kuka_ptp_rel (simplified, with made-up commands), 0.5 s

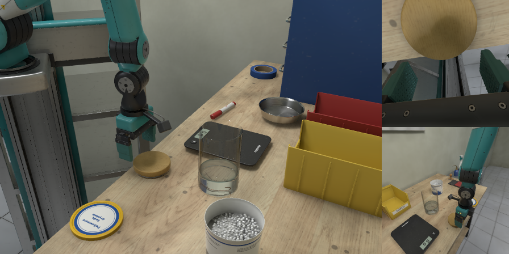R joints -60 49 131 0 1 14, 395 182 62, 0 0 -100, 71 -70 0, 94. Torso joints 857. Camera 1196 86 577, -83 25 -50, 29 96 0

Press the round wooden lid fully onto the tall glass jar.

PTP_REL {A1 0.08, A2 6.69, A3 -3.71, A4 0.01, A5 -2.99, A6 -0.08}
